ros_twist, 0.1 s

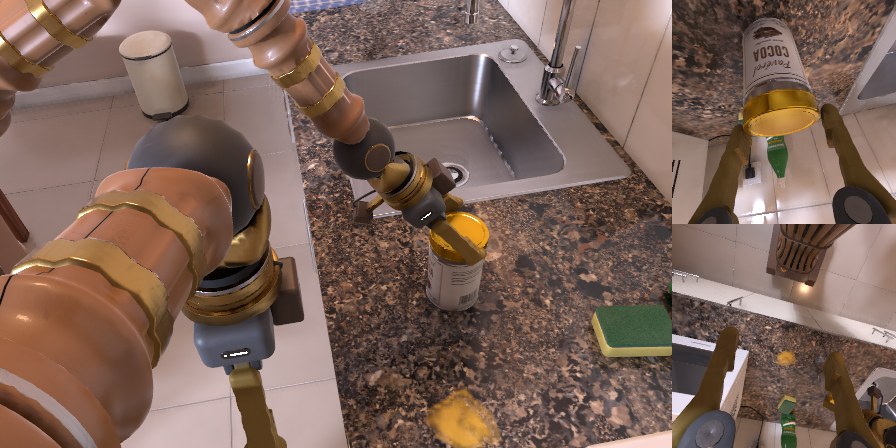R 363 -34 303, 0 0 -100, 0 100 0, 100. L 631 239 141, 62 1 -78, 0 100 1, 83. Camera 418 -280 710, 6 70 -71, 99 -15 -7

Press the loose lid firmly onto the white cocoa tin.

right_twist: {linear: {x: 0.000, y: 0.000, z: 0.000}, angular: {x: 0.00, y: 0.00, z: 0.00}}
right_gripper: {position: 0.100}
left_twist: {linear: {x: 0.000, y: 0.000, z: -0.050}, angular: {x: 0.00, y: 0.00, z: 0.00}}
left_gripper: {position: 0.074}
